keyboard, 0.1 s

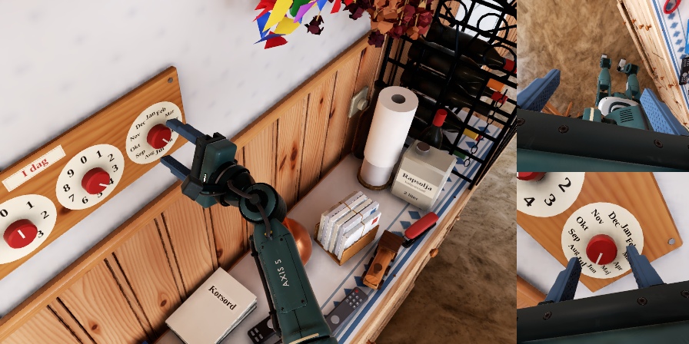R -151 570 528, -75 3 66, 24 -91 32, 63. L 13 623 -284, 0 100 0, -6 0 100, 110. Camera 2058, 0 77 63, 100 0 0

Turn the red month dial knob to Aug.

R> a5 w5 x5
